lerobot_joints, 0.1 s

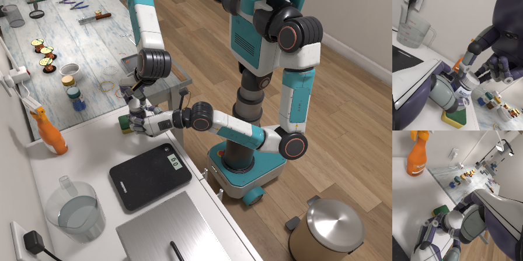R joints 117 -1 -115 83 96 -100 147, 531 23 144, 0 1 -100, 32 -95 -1, 39, tips 10 17 122, 23 71 123, 7 72 123, -8 28 65, -16 31 56. L joints 14 27 -24 121 27 -37 85, 531 27 99, 30 -92 -26, -95 -31 -1, 48, tips 15 -14 123, 21 -77 123, 4 -77 123, -13 -77 119, -28 -73 108. Torso joints 347. Camera 704 688 782, -34 -55 -76, -86 52 0
{"right_j1.pos": 116.7, "right_j2.pos": -0.7, "right_j3.pos": -115.4, "right_j4.pos": 82.6, "right_j5.pos": 95.8, "right_j6.pos": -100.0, "right_j7.pos": 147.2, "right_grip.pos": 42, "right_thumb_x.pos": 10.4, "right_thumb_y.pos": 17.4, "right_thumb_z.pos": 121.8, "right_index_x.pos": 23.1, "right_index_y.pos": 70.6, "right_index_z.pos": 123.0, "right_middle_x.pos": 7.0, "right_middle_y.pos": 71.8, "right_middle_z.pos": 122.7, "right_ring_x.pos": -7.6, "right_ring_y.pos": 28.5, "right_ring_z.pos": 64.6, "right_little_x.pos": -16.4, "right_little_y.pos": 30.9, "right_little_z.pos": 56.4, "left_j1.pos": 14.3, "left_j2.pos": 26.8, "left_j3.pos": -23.8, "left_j4.pos": 121.4, "left_j5.pos": 26.6, "left_j6.pos": -36.9, "left_j7.pos": 84.9, "left_grip.pos": 52, "left_thumb_x.pos": 15.2, "left_thumb_y.pos": -13.6, "left_thumb_z.pos": 122.7, "left_index_x.pos": 20.9, "left_index_y.pos": -76.6, "left_index_z.pos": 123.2, "left_middle_x.pos": 4.1, "left_middle_y.pos": -76.7, "left_middle_z.pos": 123.4, "left_ring_x.pos": -12.8, "left_ring_y.pos": -76.9, "left_ring_z.pos": 119.4, "left_little_x.pos": -28.0, "left_little_y.pos": -72.9, "left_little_z.pos": 107.6, "t1.pos": 346.9}

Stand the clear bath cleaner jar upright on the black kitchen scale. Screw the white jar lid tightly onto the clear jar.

{"right_j1.pos": 111.1, "right_j2.pos": -2.0, "right_j3.pos": -110.7, "right_j4.pos": 75.0, "right_j5.pos": 97.2, "right_j6.pos": -108.8, "right_j7.pos": 156.3, "right_grip.pos": 25, "right_thumb_x.pos": 20.4, "right_thumb_y.pos": 51.4, "right_thumb_z.pos": 109.8, "right_index_x.pos": 21.1, "right_index_y.pos": 50.6, "right_index_z.pos": 118.0, "right_middle_x.pos": 5.4, "right_middle_y.pos": 55.2, "right_middle_z.pos": 116.7, "right_ring_x.pos": -8.0, "right_ring_y.pos": 29.0, "right_ring_z.pos": 63.6, "right_little_x.pos": -15.8, "right_little_y.pos": 30.9, "right_little_z.pos": 57.2, "left_j1.pos": 14.1, "left_j2.pos": 26.5, "left_j3.pos": -23.8, "left_j4.pos": 121.2, "left_j5.pos": 26.1, "left_j6.pos": -36.8, "left_j7.pos": 84.9, "left_grip.pos": 36, "left_thumb_x.pos": 19.1, "left_thumb_y.pos": -47.6, "left_thumb_z.pos": 111.6, "left_index_x.pos": 21.3, "left_index_y.pos": -57.5, "left_index_z.pos": 120.1, "left_middle_x.pos": 4.2, "left_middle_y.pos": -63.9, "left_middle_z.pos": 120.2, "left_ring_x.pos": -12.3, "left_ring_y.pos": -70.7, "left_ring_z.pos": 118.8, "left_little_x.pos": -28.0, "left_little_y.pos": -73.0, "left_little_z.pos": 107.6, "t1.pos": 349.0}
